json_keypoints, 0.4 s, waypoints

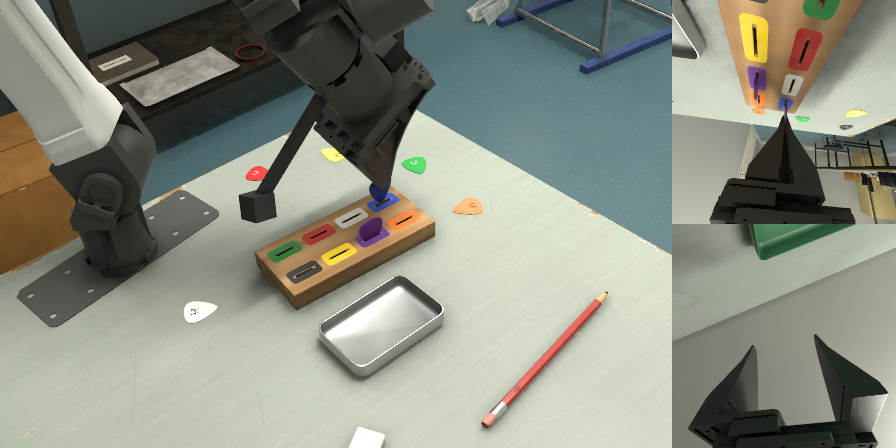R 349 -294 113, 94 11 -33, -4 98 21, 75. L 227 493 49, 12 53 -84, -97 24 1, 0. Camera 613 72 490, -55 52 -65, 73 68 -8
{"right": {"points": [236.3, -306.9, 152.1, 350.8, -340.2, 102.9, 347.1, -247.5, 123.0]}, "left": {"points": [212.4, 429.2, 149.3, 217.4, 495.5, 48.9, 237.1, 490.7, 48.8]}}

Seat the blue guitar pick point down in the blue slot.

{"left": {"points": [213.4, 430.2, 141.6, 218.6, 496.3, 41.1, 238.0, 491.6, 40.9]}}
